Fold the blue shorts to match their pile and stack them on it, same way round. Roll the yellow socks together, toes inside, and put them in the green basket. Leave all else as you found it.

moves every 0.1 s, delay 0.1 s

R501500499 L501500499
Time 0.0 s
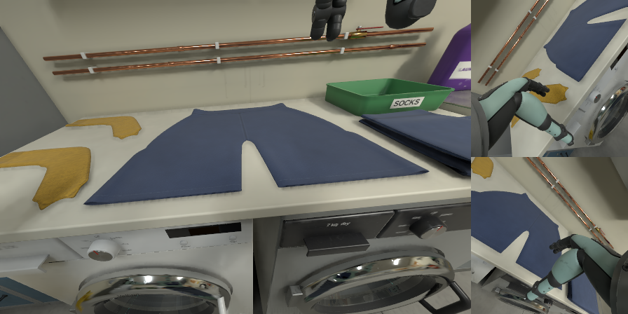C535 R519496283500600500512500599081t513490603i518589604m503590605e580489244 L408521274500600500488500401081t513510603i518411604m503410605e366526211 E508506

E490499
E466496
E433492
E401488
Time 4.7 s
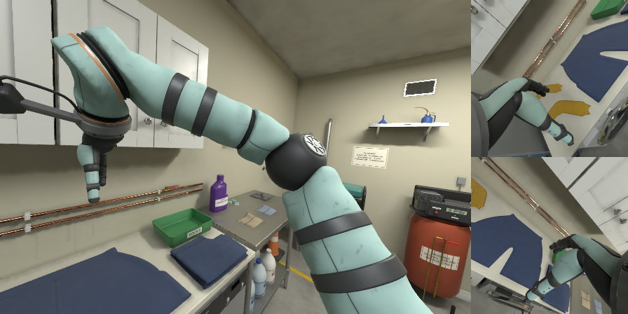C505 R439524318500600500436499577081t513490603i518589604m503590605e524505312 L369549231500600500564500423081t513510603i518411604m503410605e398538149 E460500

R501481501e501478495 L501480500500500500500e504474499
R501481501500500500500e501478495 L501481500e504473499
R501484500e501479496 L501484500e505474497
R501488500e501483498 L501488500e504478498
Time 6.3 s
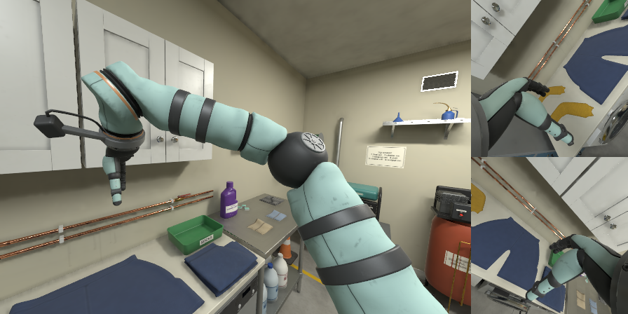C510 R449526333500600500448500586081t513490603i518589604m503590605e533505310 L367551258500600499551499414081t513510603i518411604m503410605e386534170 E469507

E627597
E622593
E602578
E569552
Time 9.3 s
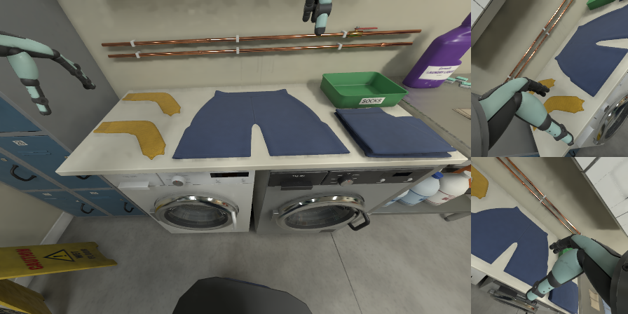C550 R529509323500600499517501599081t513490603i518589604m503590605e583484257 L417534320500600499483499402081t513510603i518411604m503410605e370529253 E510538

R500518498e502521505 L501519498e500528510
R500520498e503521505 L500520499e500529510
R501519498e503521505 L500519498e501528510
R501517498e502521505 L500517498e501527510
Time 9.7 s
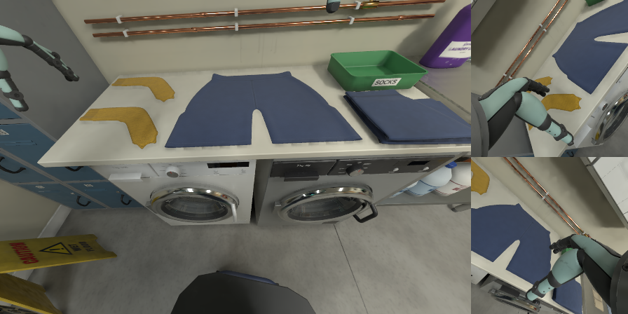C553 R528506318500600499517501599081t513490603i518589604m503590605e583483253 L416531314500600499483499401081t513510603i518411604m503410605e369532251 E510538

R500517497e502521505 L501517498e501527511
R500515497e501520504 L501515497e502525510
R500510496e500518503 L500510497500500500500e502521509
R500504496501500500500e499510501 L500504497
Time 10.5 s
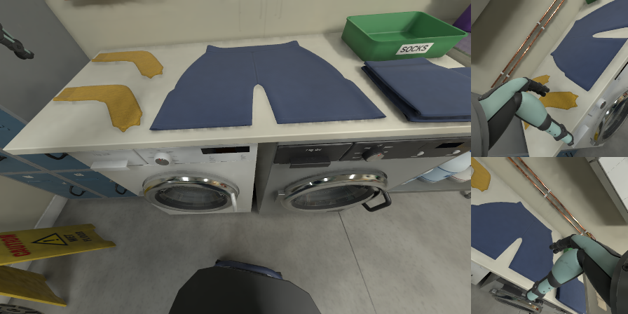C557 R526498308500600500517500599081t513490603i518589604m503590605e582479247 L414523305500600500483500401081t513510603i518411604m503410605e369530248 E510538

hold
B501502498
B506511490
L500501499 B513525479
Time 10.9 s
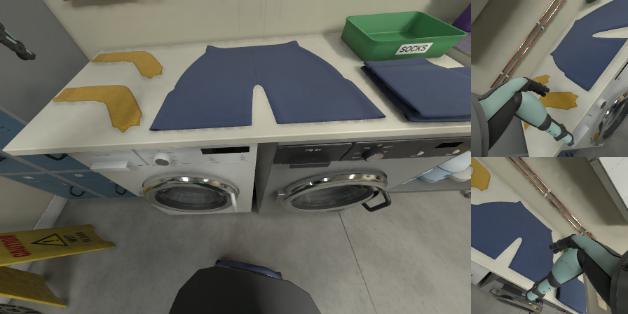C556 R526498309500600501517499599081t513490603i518589604m503590605e581479248 L414523305500600500483500401081t513510603i518411604m503410605e368530249 E510538

B519537469
B523544462
B525546460
B523543462
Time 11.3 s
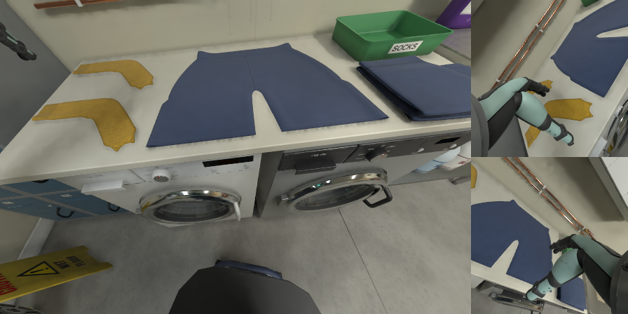C557 R526499309500600500517500599081t513490603i518589604m503590605e584479247 L414524305500600500483500401081t513510603i518411604m503410605e371530244 E510538

B518535469
B512524480
L503498496 B505510491
hold
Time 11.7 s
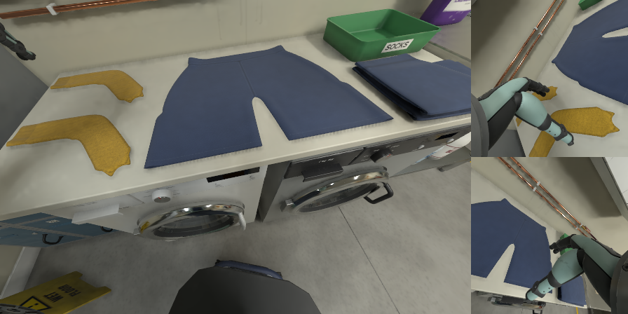C557 R526499308500600500517500599081t513490603i518589604m503590605e583478246 L415524305500600499483499401081t513510603i518411604m503410605e370530247 E510538

B500500500
B501502499
B502504497
B502505496
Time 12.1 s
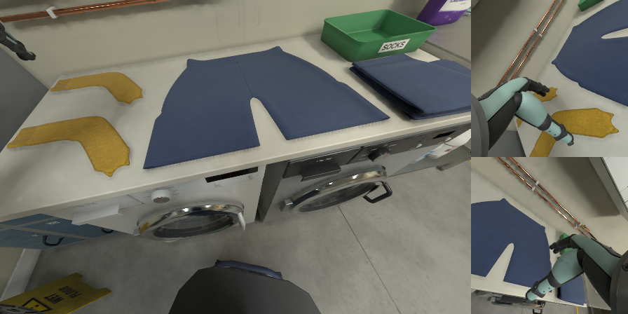C557 R526499309500600500517500599081t513490603i518589604m503590605e582479247 L414523305500600500483500401081t513510603i518411604m503410605e369530248 E510538

B502505496
B503505496
B503506495
B503507494
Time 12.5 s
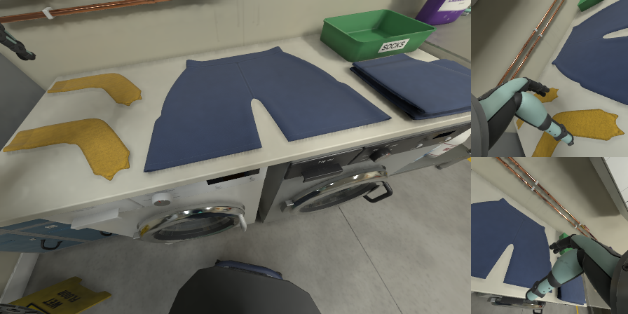C557 R526499309500600500517500599081t513490603i518589604m503590605e582479247 L414523305500600500483500401081t513510603i518411604m503410605e368530248 E510538

B504508493
B504508493
B504508493
B505509493
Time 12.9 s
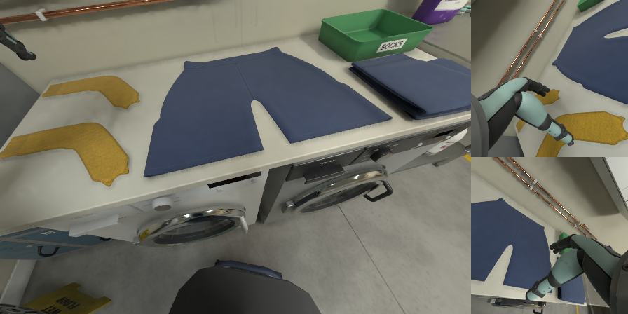C557 R526499309500600500517500599081t513490603i518589604m503590605e582479247 L414523305500600500483500401081t513510603i518411604m503410605e369530248 E510538

B505509492
B504509492
B504509492
B505510492
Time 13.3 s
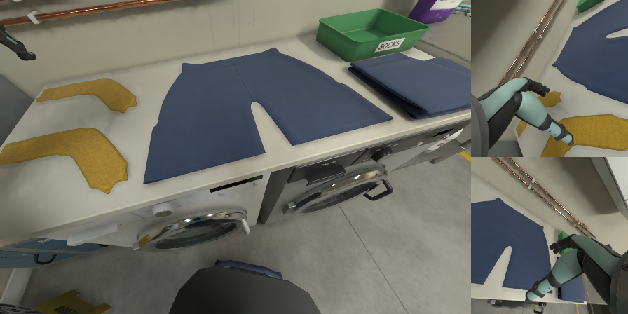C557 R526499309500600500517500599081t513490603i518589604m503590605e582479247 L414523305500600500483500401081t513510603i518411604m503410605e369530247 E510538

B505510492
B505509492
B504508493
B504508493
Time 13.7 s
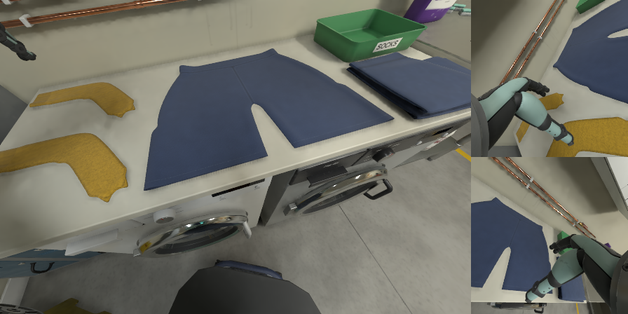C557 R526499309500600500517500599081t513490603i518589604m503590605e582479247 L414523305500600500483500401081t513510603i518411604m503410605e369530248 E510538

B504508493
B504508493
B503507494
B503506495
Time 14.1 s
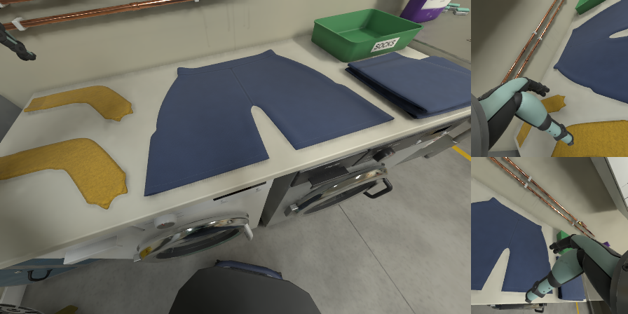C557 R526499309500600500517500599081t513490603i518589604m503590605e582479247 L414524305500600500483500401081t513510603i518411604m503410605e369530247 E510538

B503505496
B502505496
B502504496
B502503497
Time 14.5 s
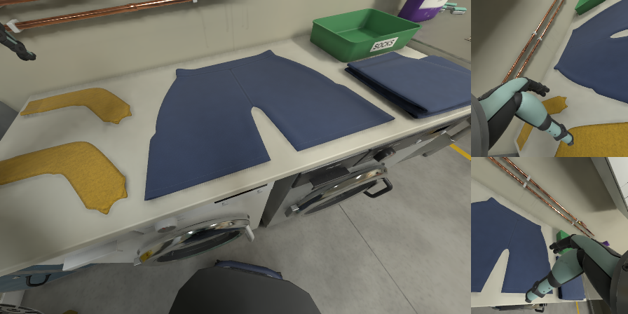C557 R526499309500600500517500599081t513490603i518589604m503590605e582479247 L414523305500600500483500401081t513510603i518411604m503410605e369530248 E510538

hold
B500501499
hold
B500501499
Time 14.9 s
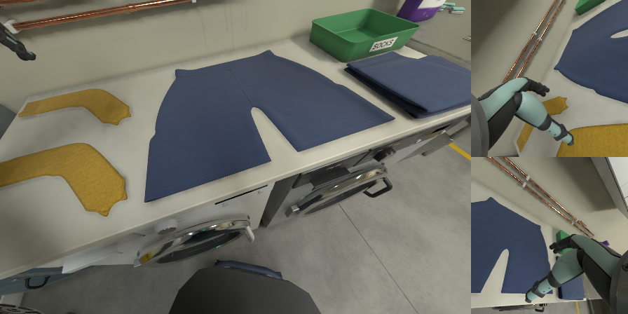C557 R526499309500600500517500599081t513490603i518589604m503590605e582479247 L414523305500600500483500401081t513510603i518411604m503410605e369530248 E510538

B501501499
B501502499
B501503498
B501503497
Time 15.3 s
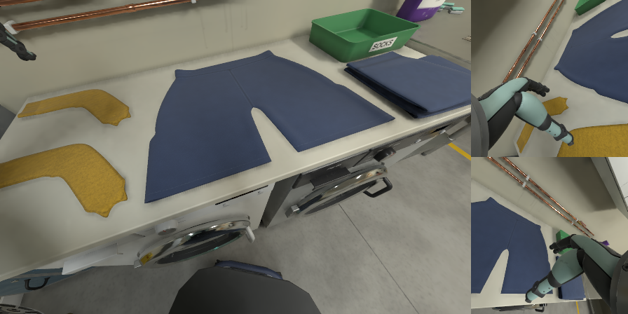C557 R526499309500600500517500599081t513490603i518589604m503590605e582479247 L414523305500600500483500401081t513510603i518411604m503410605e369530248 E510538

B502503497
B502504497
B502504497
B502504497
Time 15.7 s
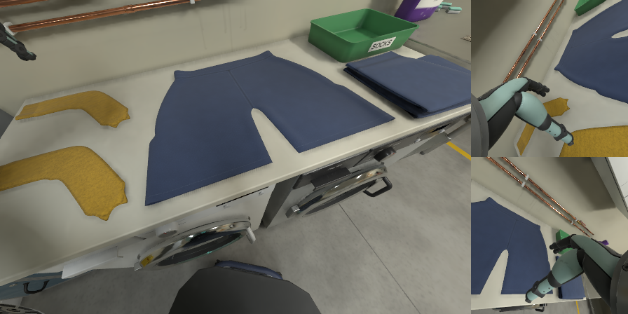C557 R526499309500600500517500599081t513490603i518589604m503590605e582479247 L414523305500600500483500401081t513510603i518411604m503410605e369530248 E510538

B502504496
B502505496
B502505496
B502504496
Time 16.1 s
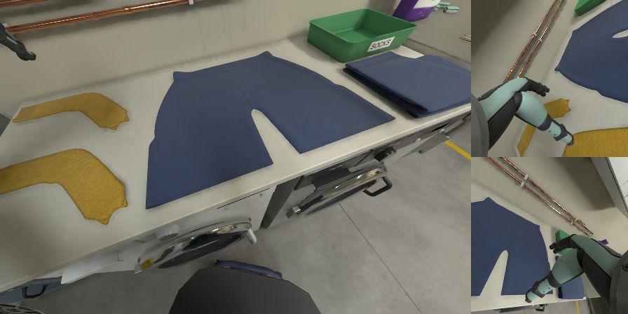C557 R526499309500600500517500599081t513490603i518589604m503590605e582479247 L414524305500600500483500401081t513510603i518411604m503410605e369530248 E510538

B500499501
B499492507
B497489510
hold
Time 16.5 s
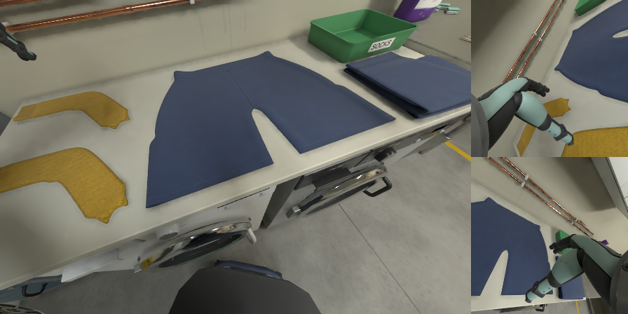C557 R526499309500600500517500599081t513490603i518589604m503590605e582479247 L414524305500600499483500401081t513510603i518411604m503410605e369530248 E510538

hold
hold
hold
hold
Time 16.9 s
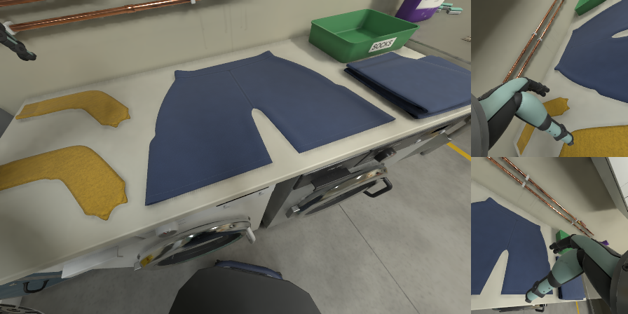C557 R526499309500600500517500599081t513490603i518589604m503590605e582479247 L414524305500600500483500401081t513510603i518411604m503410605e369530248 E510538

hold
hold
hold
hold
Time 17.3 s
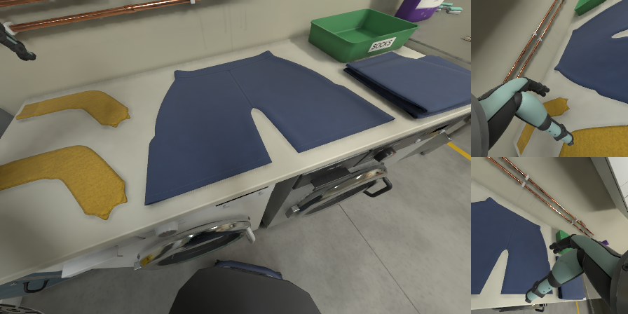C557 R526499309500600500517500599081t513490603i518589604m503590605e582479247 L414523305500600500483500401081t513510603i518411604m503410605e369530248 E510538

hold
hold
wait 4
B500499501
B499497502
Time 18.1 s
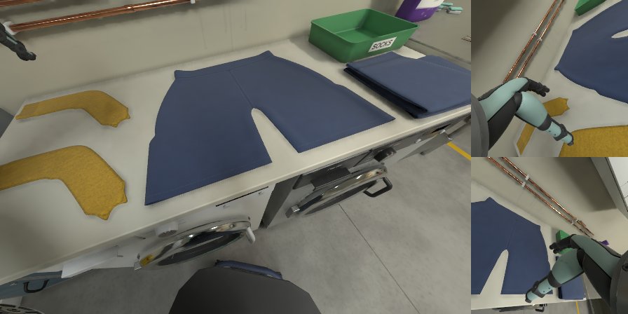C557 R526499309500600500517500599081t513490603i518589604m503590605e582479247 L414524305500600500483500401081t513510603i518411604m503410605e369530248 E510538

B498495504
B497496504
B500500500
E504489
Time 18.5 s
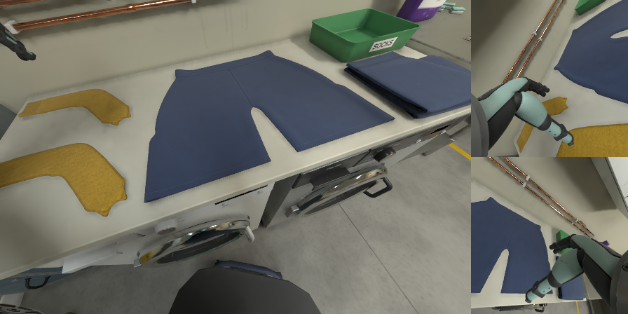C557 R526499309500600500517500599081t513490603i518589604m503590605e582479248 L414523305500600500483500401081t513510603i518411604m503410605e368530249 E510538

E512468
E519448
E520445
E513462
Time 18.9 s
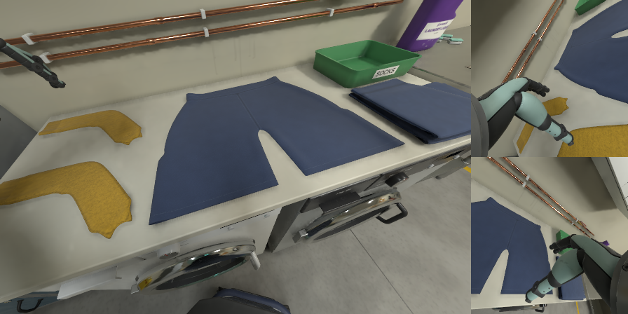C546 R530502304500600500523500597081t513490603i518589604m503590605e583482240 L419527307500600500477500403081t513510603i518411604m503410605e370534253 E514528

hold
hold
hold
hold
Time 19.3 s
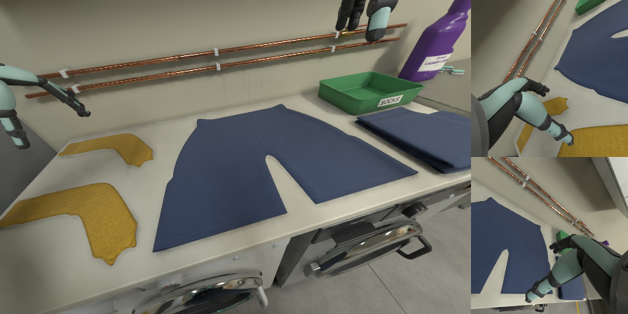C543 R532504303500600500525500597081t513490603i518589604m503590605e583484237 L421528308500600500475500403081t513510603i518411604m503410605e370535255 E515524

hold
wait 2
L500501500
L501502502499502499500
L501504504498503497500
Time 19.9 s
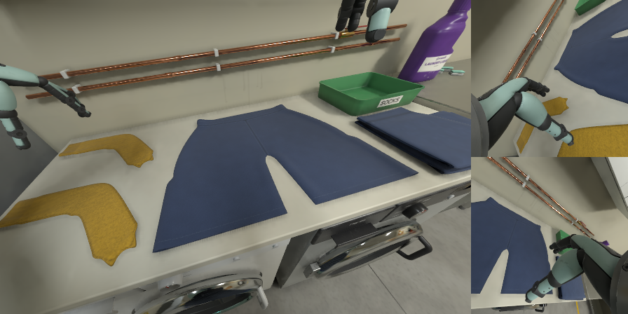C542 R532504303500600500525500597081t513490603i518589604m503590605e583484237 L421529309500600499475500403081t513510603i518411604m503410605e370535255 E515524

L501507507498504497500e500506504
L502509511498506496500e501508507
L503512515497508494500e501512509
L505514518497509493500e502512511
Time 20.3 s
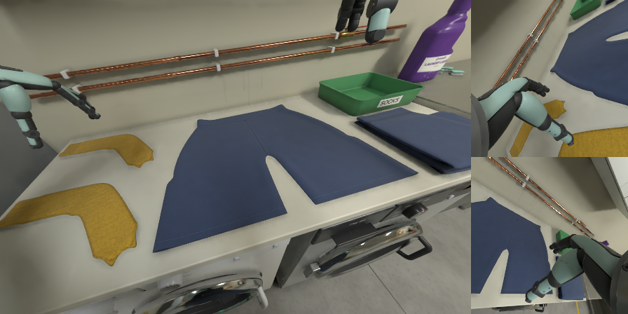C542 R532504303500600500525500597081t513490603i518589604m503590605e583484237 L421532313506600495467497406081t513510603i518411604m503410605e371539258 E515524

L507515521498510493500e503512512
L510517524499511493500e504514514
L514520527500512492500e506513517
Re500500501 L517521530501513492500e508513519
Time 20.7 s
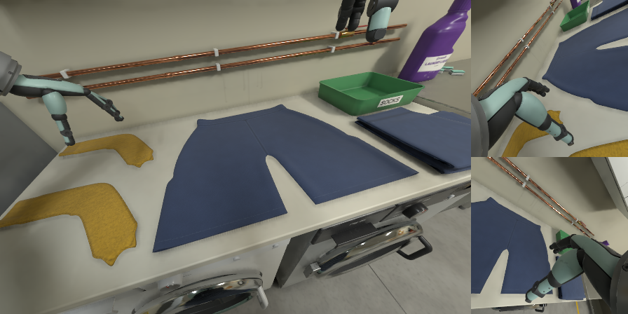C543 R532503303500600500525500597081t513490603i518589604m503590605e583483237 L425539323516598490452498412081t513510603i518411604m503410605e373543264 E515524

L521522532503513493500e511513523
L526523534504513494500e513511524
L529524536506513495500e516508526
L532524536508513496500e518505526
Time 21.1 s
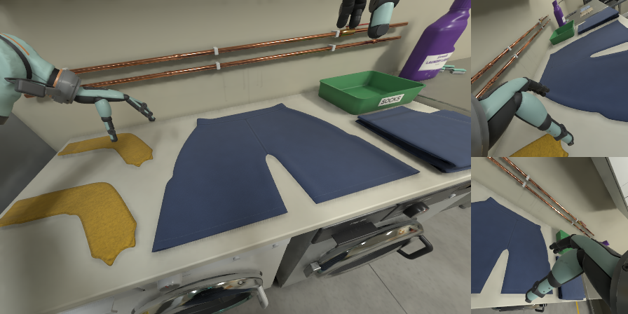C543 R532503303500600500525500597081t513490603i518589604m503590605e583483237 L436549338523597489435507424081t513510603i518411604m503410605e379547274 E515524

L534524535510513499500e520501526
L535523535511512502500e522497526
L535521534513511504500e522493523
L532519532515511506500e523489522
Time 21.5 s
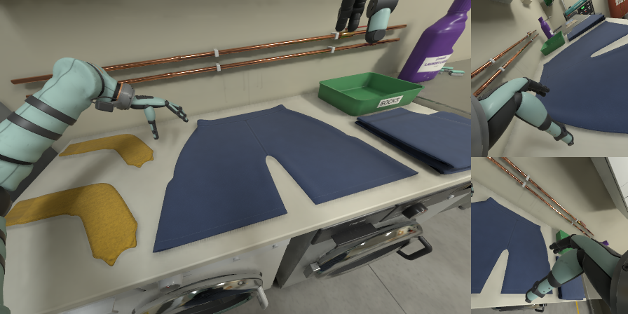C543 R532504303500600500525500597081t513490603i518589604m503590605e583484237 L451560355521598498421516440081t513510603i518411604m503410605e389546286 E515524

L527515530516510508500e522486518
L523512529517509509500e522484516
L518508528517508511500e522482514
L513504526517507512500e521481512
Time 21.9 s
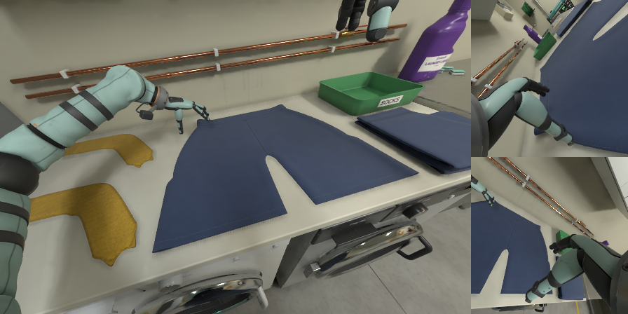C542 R532504303500600500525500597081t513490603i518589604m503590605e583484237 L461567370510598518411517458081t513510603i518411604m503410605e399539294 E515524

L508500524517506513500e519482510
L504496522516505512500e516482506
L501493519515505511500e514484505
L499491516513504510500e512485503
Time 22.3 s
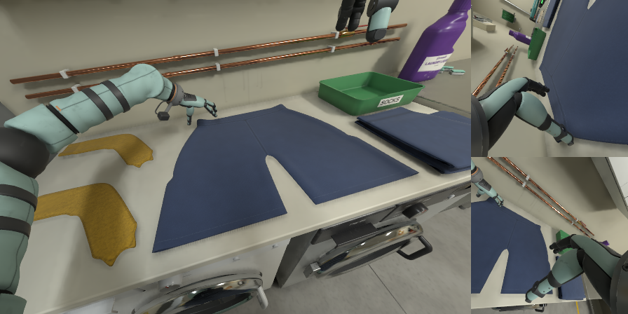C543 R532504303500600500525500597081t513490603i518589604m503590605e583484237 L464566382495591541405508469081t513510603i518411604m503410605e406531297 E515524

L497492513511503509500e510488503
L498493509508502507500e508491502
L499495506505501504500e505493500
L499496502503500502500e503498501
